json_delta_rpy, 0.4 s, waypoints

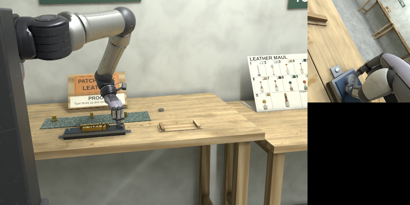R 366 -321 35, -6 -2 -100, -94 -34 7, 10, tips 13 23 104, 13 54 105, 5 38 53, -9 36 47. Base. Camera -750 -312 435, 95 -12 -28, -14 -99 -3

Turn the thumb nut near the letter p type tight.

{"arm": {"position": {"x": -0.1, "y": -0.1, "z": 0.2}, "rotation": {"roll": 0.1, "pitch": 0.0, "yaw": -5.7}, "grip": 0.00, "thumb": {"thumb_x": 5.2, "thumb_y": 28.2, "thumb_z": -12.1}, "index": {"index_x": 4.6, "index_y": -28.8, "index_z": -14.1}, "middle": {"middle_x": 0.0, "middle_y": 0.0, "middle_z": -0.1}, "ring": {"ring_x": 0.0, "ring_y": 0.0, "ring_z": -0.1}}}
